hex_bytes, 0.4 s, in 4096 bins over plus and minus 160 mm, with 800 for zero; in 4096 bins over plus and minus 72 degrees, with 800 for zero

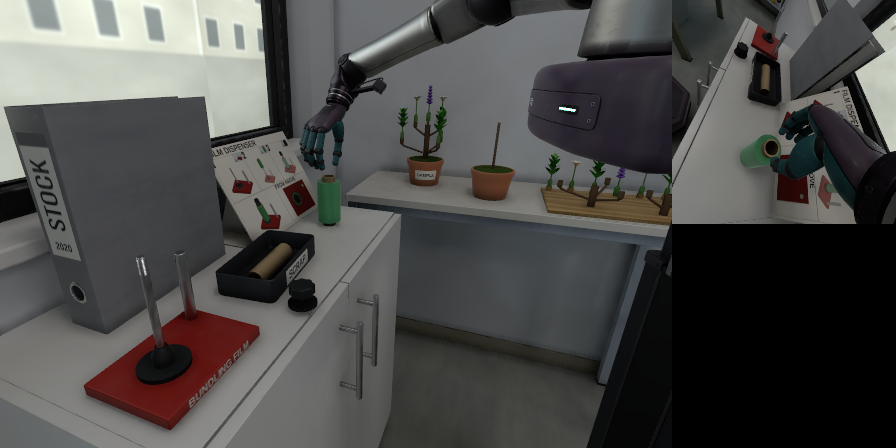R -22 185 887, 0 100 0, -66 0 -75, 38, tips 15 20 124, 21 74 126, 4 73 126, -13 74 122, -27 76 109. Base. Camera 344, 0 36 93, 100 1 0

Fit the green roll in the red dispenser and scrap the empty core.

8167F790F8008008003448017328008008C08008008C48008008C48017FE8B07E9800800800
